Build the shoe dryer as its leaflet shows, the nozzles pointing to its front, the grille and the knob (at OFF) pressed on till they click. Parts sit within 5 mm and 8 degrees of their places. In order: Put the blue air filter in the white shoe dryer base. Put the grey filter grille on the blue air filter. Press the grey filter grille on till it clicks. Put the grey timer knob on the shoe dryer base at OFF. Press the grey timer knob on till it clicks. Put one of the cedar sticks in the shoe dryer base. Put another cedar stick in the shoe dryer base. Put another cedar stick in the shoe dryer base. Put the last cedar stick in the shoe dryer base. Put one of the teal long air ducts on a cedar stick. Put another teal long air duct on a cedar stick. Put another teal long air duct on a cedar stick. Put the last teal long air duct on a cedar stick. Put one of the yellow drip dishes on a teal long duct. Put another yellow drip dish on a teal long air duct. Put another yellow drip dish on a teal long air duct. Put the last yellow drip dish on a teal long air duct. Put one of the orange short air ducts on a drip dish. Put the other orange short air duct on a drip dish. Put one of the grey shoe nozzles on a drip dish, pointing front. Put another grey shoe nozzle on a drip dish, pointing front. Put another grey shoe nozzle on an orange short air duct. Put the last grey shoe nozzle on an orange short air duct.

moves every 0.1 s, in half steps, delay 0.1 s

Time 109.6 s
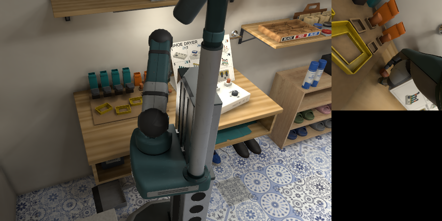C538 R503732598532594511466500594018t515523625i515570626m506543574e496612511

R498500500t501508500i500494500
Ri500488500
R500500500t500507500
Rt499506500
Rt500507498i501495498m500500499
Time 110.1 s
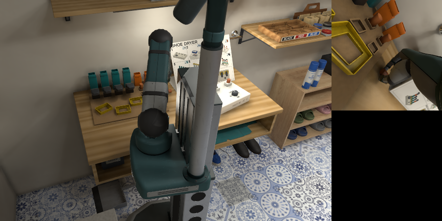C538 R503732598532594511466500594009t515529625i515563626m506543574e496612511

Rt501513496i502490496m500500497
Rt502517494i503485494
Rm500500497
Rt501517495i502483495m500500497
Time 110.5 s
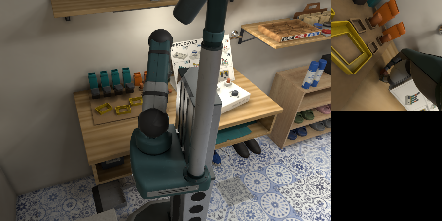C538 R503732598532594511466500594007t515531625i516563626m506544572e496612511

Rt502516495m500500497
Rm500500497
R500496500
R500480500i503483494m500500497
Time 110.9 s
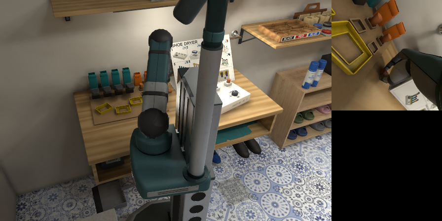C538 R503732598532594511466500594007t515531624i515562626m506544568e496612511

R495464497
R478458479503504506500m500500497
R457462461506508513500
R436472446510512521500
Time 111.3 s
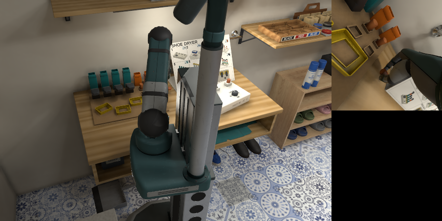C538 R500725595529595512468497595007t515531624i515562626m506544565e494605506

R424482438510514525500m500501498
R418486435511514527500
R416484436511512529500
R416484436509512531500
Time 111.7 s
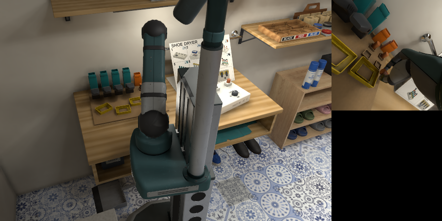C538 R485721584515597517477486596007t515531624i515562626m506545563e489599500

R416484437510510533500
R414484438508508533500
R412484440506508535500
R412484440506506535500
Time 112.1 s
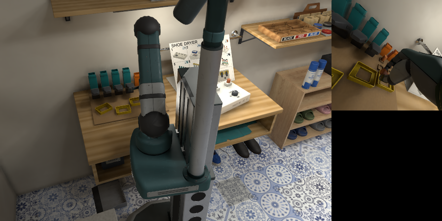C538 R465717569491596525491474596007t515531624i515562626m506545563e481593493

R413484442504504536500
R411484446503504538500
R412484448501502538500
R414486450500500536500
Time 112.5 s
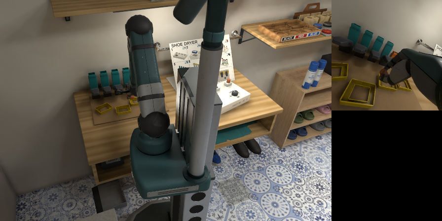C538 R448713559469591529501470595007t515531624i515562626m506545563e475591490

R414486452499500539500
R413486454497498539500
R413486456494496538500
R414486458494496536500
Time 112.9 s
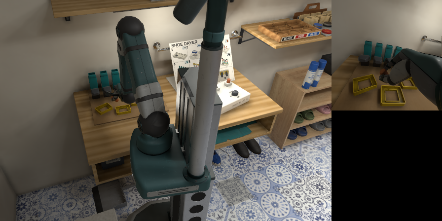C538 R427709547443577527510473596007t515531624i515562626m506545563e465592487

R412488463492496536500
R413488464490494536500
R412488463490494536500
R410488463488494537500
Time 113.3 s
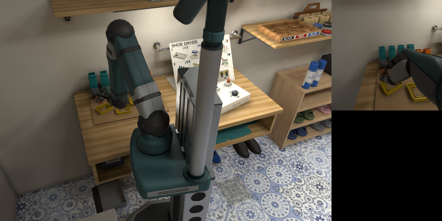C538 R410706540425563522513481597007t515531624i515562626m506545563e459594486

R411488467488492535500
R414490470487492533500
R420490473487494529500
R437492478490494522500
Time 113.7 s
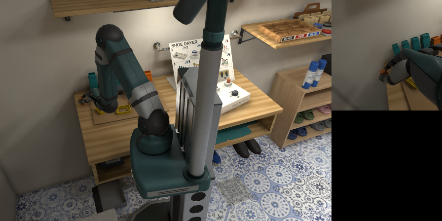C538 R391703533411543513511493599007t515531624i515562626m506545563e449599484

R459494485493496516500
R480496491
R491498497
hold
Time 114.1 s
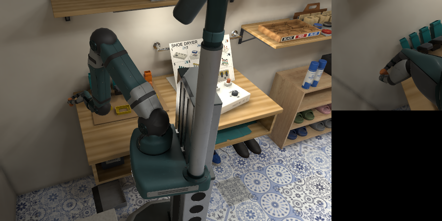C538 R381701530406533508508501600007t515531624i515562626m506545563e445601482

R500500500500500500500
B499500501
B491500507
B476500519
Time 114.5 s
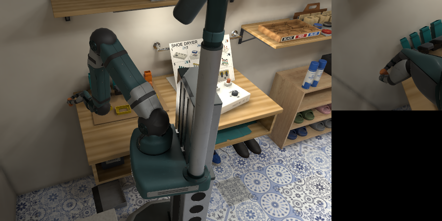C538 R381701529406533507508501600007t515531624i515562626m506545563e446601482

R504498499 B460499531
B450498539
B449498540
B455498535
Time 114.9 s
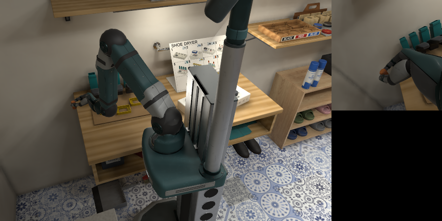C538 R389701522406533500500501600007t515531624i515562626m506545563e456601481

B466499525
B482500512
R498502500 B494500503
B494500500
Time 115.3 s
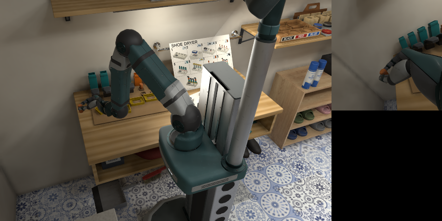C538 R398701516406533492492501600007t515531624i515562626m506545563e468601480

B487500500
B479500500
B473500501
B466500501
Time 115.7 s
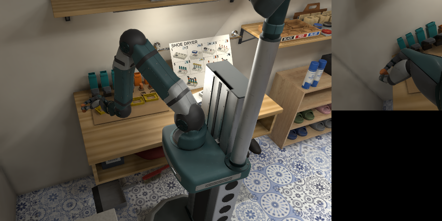C538 R404701518406533492492501600007t515531624i515562626m506545563e475601483

B460500501
B455500501
B450500502
B445500502
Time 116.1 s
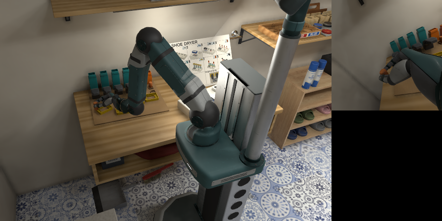C538 R418701523406533492492501600007t515531624i515562626m506545563e488601487

B440500502
B437500502
B434500503
B431499503
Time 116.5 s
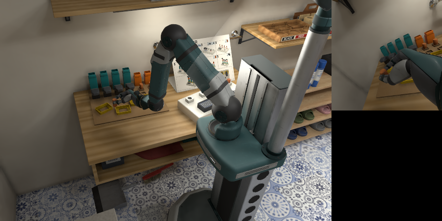C538 R441701531406533492491501600007t515531624i515562626m506545563e512601495

B428499502
B427500501
B427500500
B427500502
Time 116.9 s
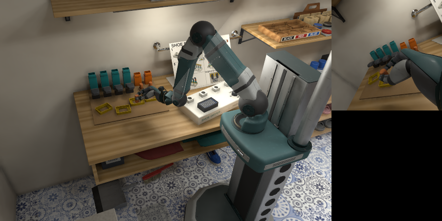C538 R469701541406533491491501600007t515531624i515562626m506545563e540601505

B427500502
B427500502
B429500503
B432500503
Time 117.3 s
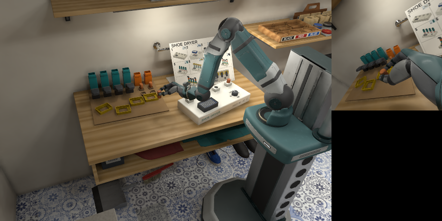C538 R502701552406533490490501599007t515531624i515562626m506545563e576601519

B434500502
B438500502
B442500502
B446500502
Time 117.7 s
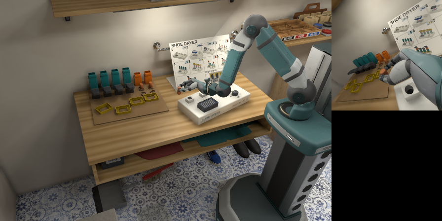C538 R528701561406533490489501599007t515531624i515562626m506545563e601601528

B451500502
B457500502
R498500500 B463500501
B468500501
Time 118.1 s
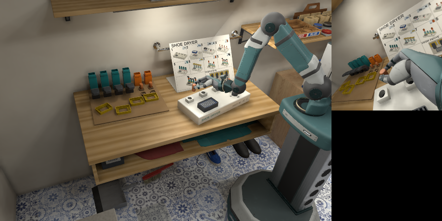C538 R545701567406533489489501599007t515531624i515562626m506545563e616601533

B474500501
B481500500
B488500500
hold
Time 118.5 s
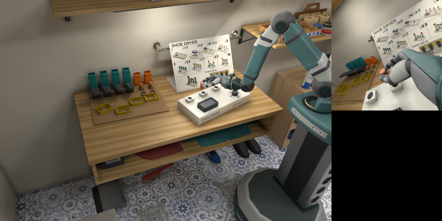C538 R555701572406533489489501599007t515531624i515562626m506545563e626601538

hold
hold
hold
hold
